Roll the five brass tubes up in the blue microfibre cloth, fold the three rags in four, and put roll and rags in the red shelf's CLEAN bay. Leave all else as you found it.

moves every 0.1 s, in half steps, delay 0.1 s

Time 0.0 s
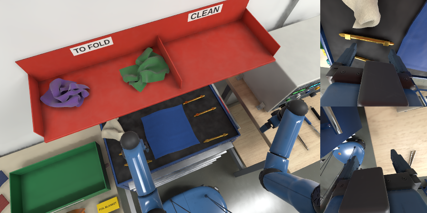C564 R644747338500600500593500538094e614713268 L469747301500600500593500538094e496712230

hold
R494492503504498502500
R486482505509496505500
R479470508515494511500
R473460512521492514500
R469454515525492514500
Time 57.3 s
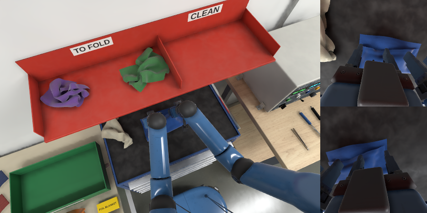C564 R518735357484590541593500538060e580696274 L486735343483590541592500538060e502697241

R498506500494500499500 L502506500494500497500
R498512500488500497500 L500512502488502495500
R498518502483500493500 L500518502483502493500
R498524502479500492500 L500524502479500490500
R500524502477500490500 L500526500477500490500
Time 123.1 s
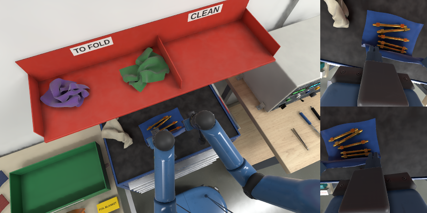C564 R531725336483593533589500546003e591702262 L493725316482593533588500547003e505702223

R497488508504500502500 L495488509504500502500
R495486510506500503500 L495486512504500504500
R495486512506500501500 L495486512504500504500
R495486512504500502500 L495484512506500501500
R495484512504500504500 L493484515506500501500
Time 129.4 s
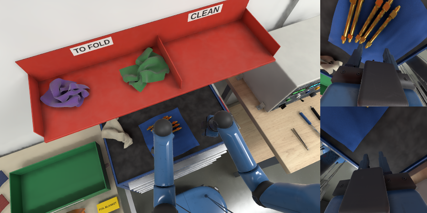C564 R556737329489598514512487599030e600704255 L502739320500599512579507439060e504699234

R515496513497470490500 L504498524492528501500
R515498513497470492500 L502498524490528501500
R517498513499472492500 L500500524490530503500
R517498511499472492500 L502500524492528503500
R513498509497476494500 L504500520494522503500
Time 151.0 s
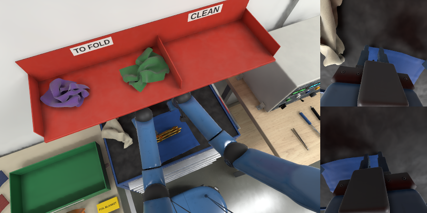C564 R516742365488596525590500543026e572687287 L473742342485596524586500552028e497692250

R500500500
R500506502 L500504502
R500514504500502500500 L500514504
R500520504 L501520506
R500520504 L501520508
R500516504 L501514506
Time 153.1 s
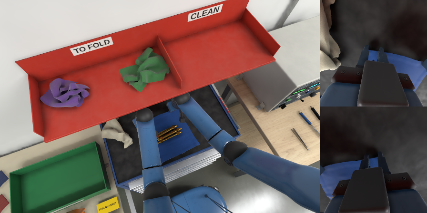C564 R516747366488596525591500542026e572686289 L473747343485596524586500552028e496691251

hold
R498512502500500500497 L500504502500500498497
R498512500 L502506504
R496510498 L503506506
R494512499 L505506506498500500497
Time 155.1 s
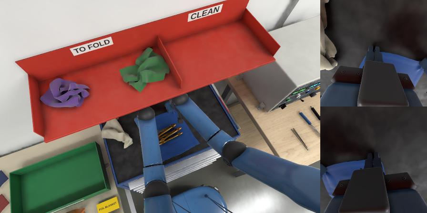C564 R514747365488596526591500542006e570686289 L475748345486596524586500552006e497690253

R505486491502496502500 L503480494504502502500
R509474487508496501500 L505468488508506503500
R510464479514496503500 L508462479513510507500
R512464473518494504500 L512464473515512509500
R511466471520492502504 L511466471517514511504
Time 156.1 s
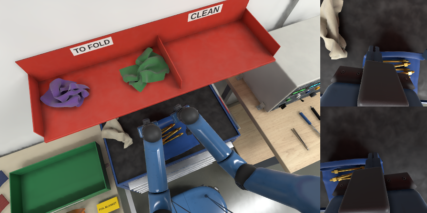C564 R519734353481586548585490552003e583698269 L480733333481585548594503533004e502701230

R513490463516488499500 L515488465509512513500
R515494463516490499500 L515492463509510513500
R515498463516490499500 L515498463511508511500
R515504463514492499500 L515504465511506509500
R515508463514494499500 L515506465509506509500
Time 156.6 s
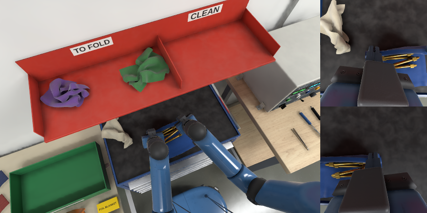C564 R523732343476578558579481559003e593703257 L485731323477578558596511524004e505704213

R513512467512496501500 L513512465509504507500
R513518469510498503500 L511518467510500505500
R513524471509502505500 L509524469510498503500
R512526473507506507500 L508526473508496499500
R510524479503506508500 L506526479508494495500
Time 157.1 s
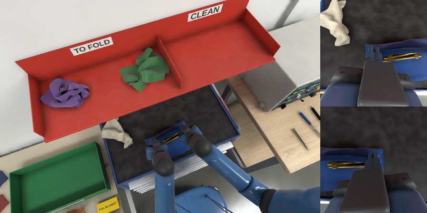C564 R526737333473571565579477557003e604704247 L488736314474571565596513524004e505704198

R507522487501506506500 L503522488506494495500
R504514496 L499514494502496498500
hold
hold
hold
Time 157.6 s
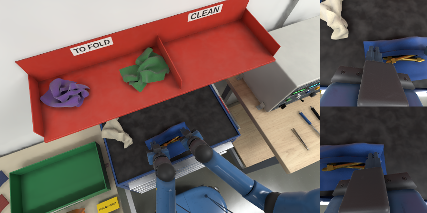C564 R527740331472569566581480555003e607704244 L489740312473569567595510528004e505703193

hold
hold
hold
hold
hold
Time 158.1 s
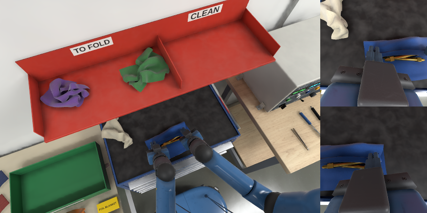C564 R527740331473570566581480555003e607704244 L489740312473569567595510528004e505703193

R500494500498502500500 L500494500
R502486500 L500486500498500502500
R502476500 L500480500496502502500
R502472500498500498500 L500478498496502502500
R503476494 L501480492496502502500
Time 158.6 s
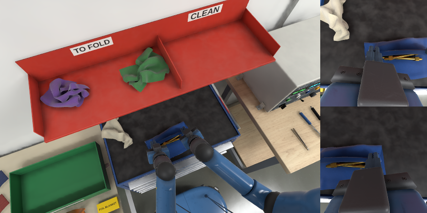C564 R528737331473570566582481554003e607704244 L489736312473570566596511527004e505703194

R507484487 L503484486
R510492481 L506492477
R512500477500502500500 L508500473
R512508477500504502500 L508510475500498500500
R510516479500504502500 L508516479502496498500
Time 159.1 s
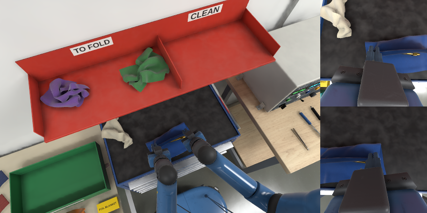C564 R530734326473571565582481554003e609704243 L491734307473571565596512527004e505703190

R509522485498504504500 L504522482502496496500
R507526489498504504500 L503526486500496496500
R505522493498504504500 L501524492500496496500
R502516496498504502500 L500518496502496498500
R502510498
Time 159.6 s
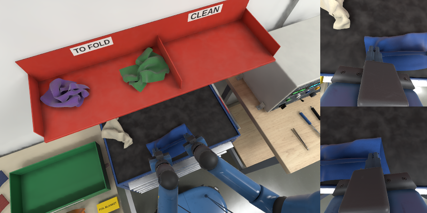C564 R531740323473571565585486551003e613704240 L492740304473571565595508531004e504702186

hold
hold
R502500502500500500527 L500502498498500500526
hold
hold
hold
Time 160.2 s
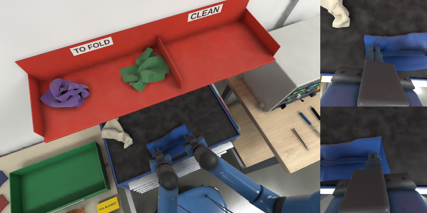C564 R532740323473571565585486551003e614704240 L492741303473571565595507531013e504702185

hold
hold
hold
hold
hold
hold
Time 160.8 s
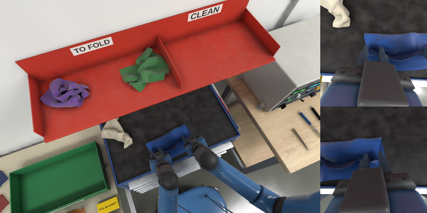C564 R532740323473571565585486551030e614704240 L492741303473571565595508531030e504702185

hold
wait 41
R506486499498498496540 L500484498494504501540
R512470499493496493500 L502468496488508501540
R516466501489490491500 L506466497484514501540
R516472505489484487500 L508472503482520504540
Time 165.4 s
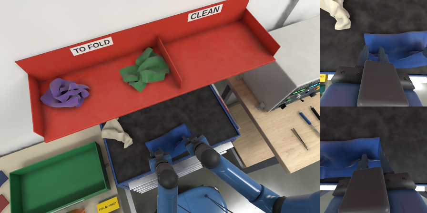C564 R533736323474574562583484553044e613704240 L492736303475575562596510526032e505702187

R515484507491478485500 L511484509482524504540
R511496507491474487500 L511496513484526503540
R511502507491472487500 L511500515484526505500
R511502507493472485500 L513500513484526505500
R511500507493474485500 L513502513484526503500
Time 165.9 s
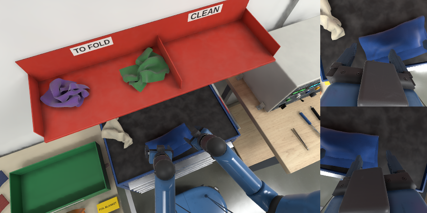C564 R537734324472583548566480573070e610704242 L495733306486583554599516501094e505704196

R512500505493474487500 L513502513484526503500
R512500505493472487500 L511500513484526503500
R513500507493472487500 L511500511484526503500
R513502507493474485500 L513500513484526505500
R511502507493474485500 L513500513484526505500
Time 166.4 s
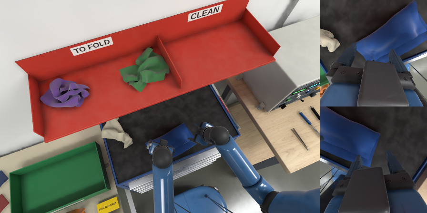C564 R541734326473590535541478589070e605704246 L499734309495590543595518473094e505704206

R513500507491472487500 L511500513486526503500
R513500507491472487500 L511500511486526503500
R513500507493474487500 L511500511484526503500
R513500507493474485500 L511500511484526503500
R513500507493474485500 L511500511484526505500
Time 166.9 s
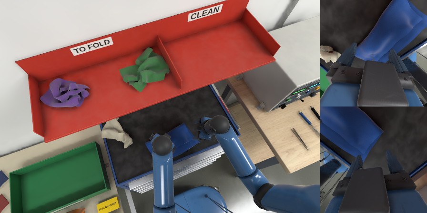C564 R544734328478595521514482597070e600704253 L502734313501595530584516448094e505703218

R515500507493472487500 L511500511484526505500
R515500507493472487500 L511500511484526503500
R515500507493474485500 L511500511484526503500
R515498507491474485500 L509498511484526503500
R515498507491472487500 L509498511484526503500
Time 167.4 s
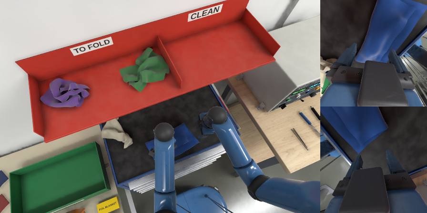C564 R548734330488599509485489598070e596703260 L505734316503599515567509426094e505701230

R515500507493472487500 L511500511486528505500
R515500507493474487500 L509500511486526505500
R513498507495478488500 L507498509488520503500
R509498505495484492500 L507498507490514503500
R504500502497492494500 L504498502494508503500
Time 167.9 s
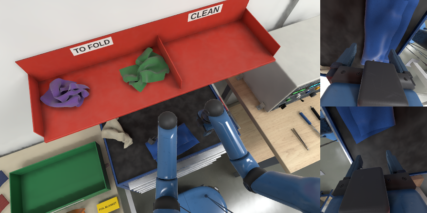C564 R552734332498600501461498592070e592701267 L507734319501600501548501412094e506697240

R502498500500498498500 L500498500
R500498498
hold
L502502498502500500500
L514512495510502503500
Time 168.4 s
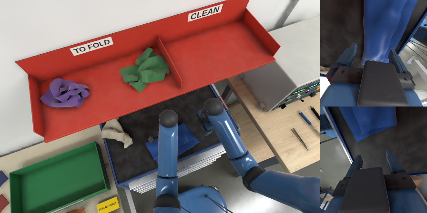C564 R552734332499600500459500591070e592700268 L507734319500600500546500411094e506696242

L525520490517504509500
L529524485521504510500
L529522485521504508500
L517512490512504505500
hold
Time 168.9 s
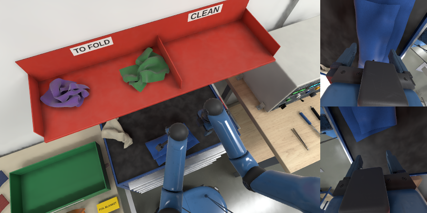C564 R552734332499600500459500591070e592701268 L514739316493599515542517411094e508700231

L500502500
hold
L500500500
hold
hold
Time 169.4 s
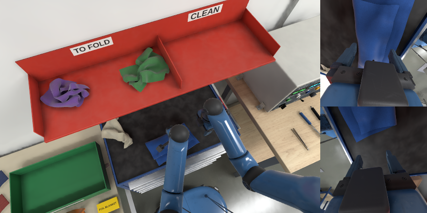C564 R552734333499600500459500591070e592701268 L514740316493598516542518411094e508701229

L500496498
hold
L500500500
hold
hold
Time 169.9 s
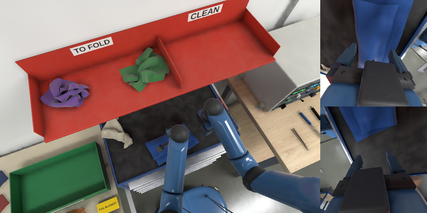C564 R552734332499600500459500591070e592701268 L514739316493598516542518411094e508701229

L500502500
L500506500
L500510500
L500510500500498500500
L500510500
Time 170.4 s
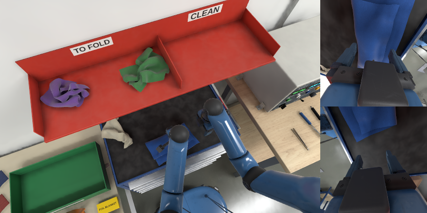C564 R552734332499600500459500591070e592701268 L514741316493598516542517411094e508701229

L500510500
L500510500
L502510500
L502512500
L500512500
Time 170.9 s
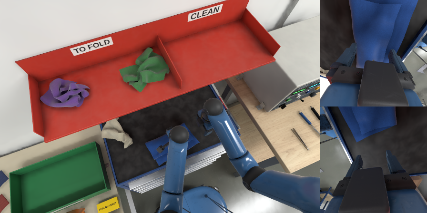C564 R552734332499600500459500591070e592701268 L514744316493598516542518411094e508701229

L500508500
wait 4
L500502500
hold
hold
L497500506
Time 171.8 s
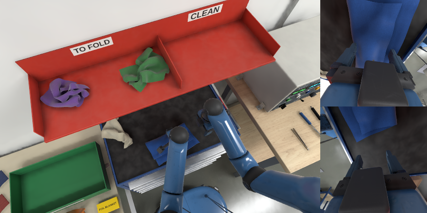C564 R552734332499600500459500591070e592700268 L514746316493598516542517411094e508701229

L493500513
L491500517
L490500523500500502500
L488500523
L488500523498500500500
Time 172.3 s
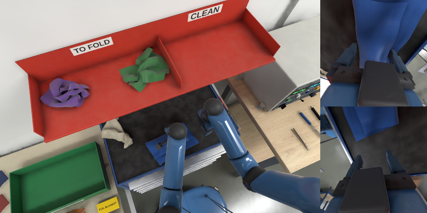C564 R552734332499600500459500591070e592701268 L512746320492598516542517411094e508700232

L490504521496500498500
L492506519492500497500
L492506519487500493500
L492508519483500491500
L493508515485500493500
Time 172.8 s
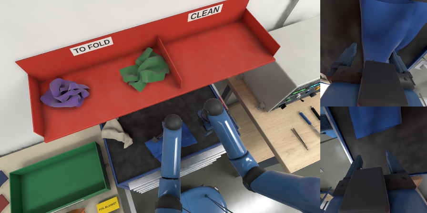C564 R552734332499600500459500591070e592701268 L510747326497600507543507410094e507697241

L495506510490500495500
hold
hold
hold
hold
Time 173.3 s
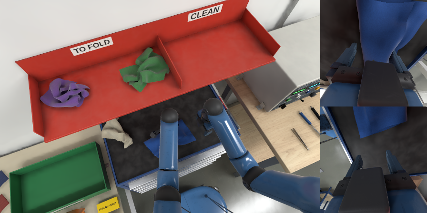C564 R552734332499600500459500591070e592701268 L509748328500600500543500410094e506693248

L500498500
L500494500
hold
hold
hold
L500492500506502503500
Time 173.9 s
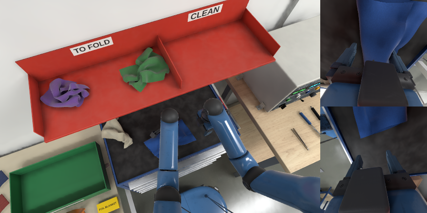C564 R552734332499600500459500591070e592701268 L509747328500600500543500410094e506694248

L498482500513502507500
L498474500519500508500
L500468502523500510500
L497468508523500512500
L491470517523500512500
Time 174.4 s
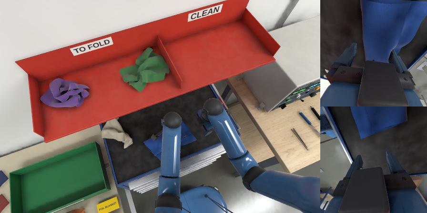C564 R552734332499600500459500591070e592700268 L508742328493599514542515410094e507697241

L487476531523500510500
L481482540523500510500
L478486546519500508500
L478490546517500507500
L480492546512500505500
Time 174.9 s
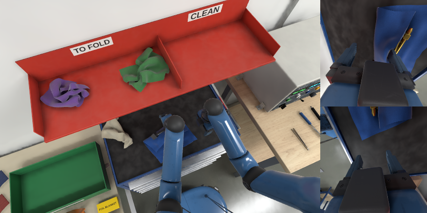C564 R552734332499600500459500591070e592701268 L504736337484593534539537416094e508698239

L480496544509500505500
L480496546506500503500
L480498544506500503500
L480498544
L482502542
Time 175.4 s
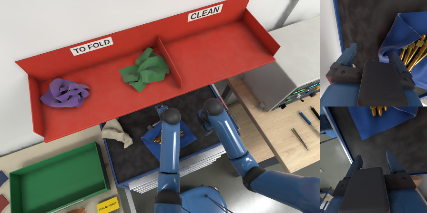C564 R552734332499600500459500591070e592700268 L498735350480589541537546419094e507694246

L485502535
L490502525
L495500512
hold
hold
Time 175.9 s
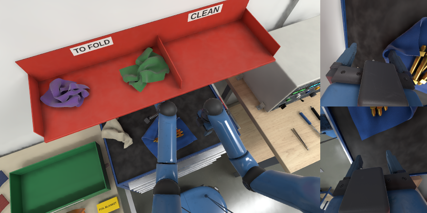C564 R552734332499600500459500591070e592701268 L495736358480589542537546420094e506690254

hold
hold
hold
L496510500500500498500
L490520497498500498500
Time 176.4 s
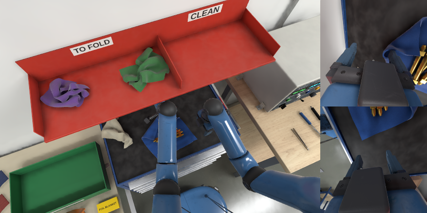C564 R552734332499600500459500591070e592701268 L495736358480588542537547420094e506690254

L479522490496500498500
L469518485
L460512477498500498500
L453504472
L447498471
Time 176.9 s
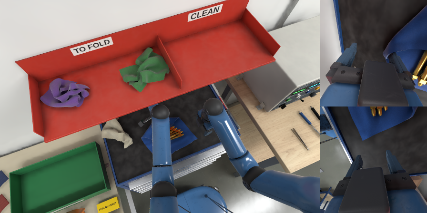C564 R552734332499600500459500591070e592701268 L487741354482590540538544419094e503691252

L446496475
L446496479
L446494483
L455494488
L467496491
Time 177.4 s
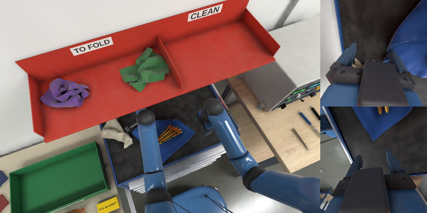C564 R552734332499600500459500591070e592701268 L472739348482590540538544419094e498694246

L482498496
hold
hold
hold
R517502507500500500495 L502494496502496498495
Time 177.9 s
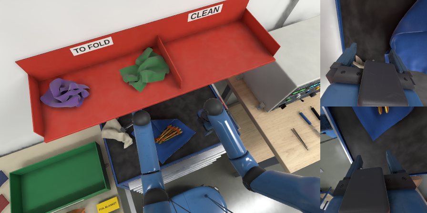C564 R552734332499600500459500591070e592701268 L469739347482590540538544419094e496694246

R533502515 L501490492504492496500
R550502524500500500495 L501484490508490495495
R563504531 L503480486507488493495
R561504529500500500495 L506482473505488493500
R552504525500500498495 L507484461501488494500
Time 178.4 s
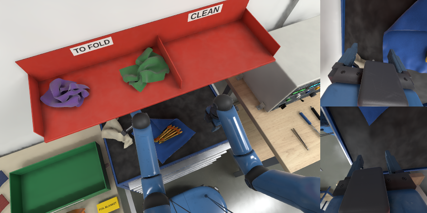C564 R564735338499600500459500591065e595701268 L469735344482589542547546424089e497696243

R544502522 L507484445497486492495
R538502519502500500495 L506484433495486490500
R534504517502500500495 L508486427495486490495
R531504515 L510488427493486491500
R527502514500500498495 L509490439493490493495
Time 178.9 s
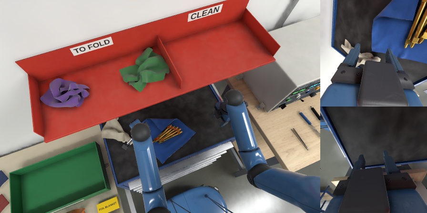C564 R575736344499600500459500591055e597700270 L471731327484591538560540431074e499700232

R521502510 L508492455495492494500
R510500505500500500495 L504496478498496496495
L499500494
R500500500500500500495 L498500500500500500495
L500500500
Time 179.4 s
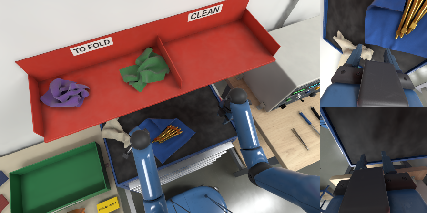C564 R579737346500600500459500591040e598700272 L473730319486593535565535433060e500702225

R500500500500500500495 L500500500500500500495
hold
R500498498500500500495 L500498500500500500495
hold
R500500500500500500495 L500500500500500500495
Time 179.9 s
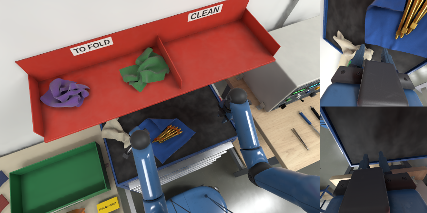C564 R579737346500600500459500591030e598700272 L473730319486593535565536433049e500702225

hold
R500500500500500500495 L500500498500500500495
hold
L502498500500500500495
hold
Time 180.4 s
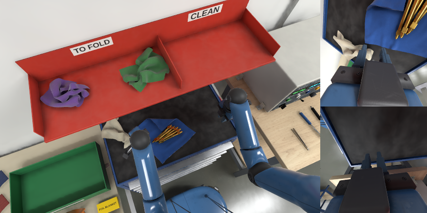C564 R579737346500600500459500591020e598700272 L473730319486593535565535433035e500702225

L500500500500500500496
L501504506500502498475
L504510518501504492500
L505518532503506486500
L508524541502510482500
